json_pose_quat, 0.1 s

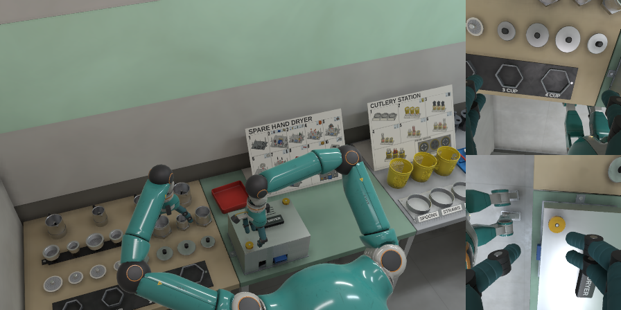R 350 75 1064, 0 1 -100, 100 4 0, 50, tips 0 -34 145, 12 33 146, -12 33 146. L 484 328 1085, 0 0 -100, 0 -100 0, 126, tips 0 75 145, 12 -74 147, -12 -74 147. Base. Camera -549 521 2346, 68 -28 -68, -39 -92 -1
{"right": {"position": [0.350, 0.075, 1.064], "rotation": [0.002, -0.693, -0.721, -0.002], "gripper": 0.050, "thumb": [0.000, -0.034, 0.145], "index": [0.012, 0.033, 0.146], "middle": [-0.012, 0.033, 0.146]}, "left": {"position": [0.484, 0.328, 1.085], "rotation": [0.000, 1.000, 0.000, 0.000], "gripper": 0.126, "thumb": [0.000, 0.075, 0.145], "index": [0.012, -0.074, 0.147], "middle": [-0.012, -0.074, 0.147]}, "base": [0.000, 0.000, 0.000]}

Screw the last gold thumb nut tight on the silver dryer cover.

{"right": {"position": [0.326, 0.059, 1.083], "rotation": [0.002, -0.690, -0.724, 0.003], "middle": [-0.012, 0.034, 0.146]}}
